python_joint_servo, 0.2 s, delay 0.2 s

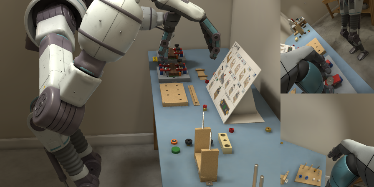R joints 32 70 34 117 69 -112 24, 470 -601 1352, 1 1 -100, 96 -26 1, 119, tips 21 -14 152, 30 130 154, 6 130 155. L joints 24 68 -12 83 105 -92 -101, 494 589 886, 0 0 -100, 15 99 0, 34, tips 21 -31 153, 33 -85 155, 9 -85 155. Torso joints 530. Base. Camera 331 -1613 1696, 0 91 -42, 100 -2 -3
right.servo_j([0.565, 1.216, 0.599, 2.034, 1.205, -1.958, 0.424])
right.gripper.move(0.119)
right.move_thumb(0.021, -0.014, 0.152)
right.move_index(0.030, 0.130, 0.154)
right.move_middle(0.006, 0.130, 0.155)
left.servo_j([0.414, 1.185, -0.211, 1.450, 1.830, -1.609, -1.770])
left.gripper.move(0.034)
left.move_thumb(0.021, -0.031, 0.153)
left.move_index(0.033, -0.085, 0.155)
left.move_middle(0.009, -0.085, 0.155)
torso.move(0.530)
base.move(0.000, 0.000, 0.000)

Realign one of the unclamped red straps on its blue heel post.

left.servo_j([0.356, 1.194, -0.208, 1.463, 1.829, -1.607, -1.840])
left.move_index(0.033, -0.086, 0.155)
left.move_middle(0.009, -0.085, 0.154)
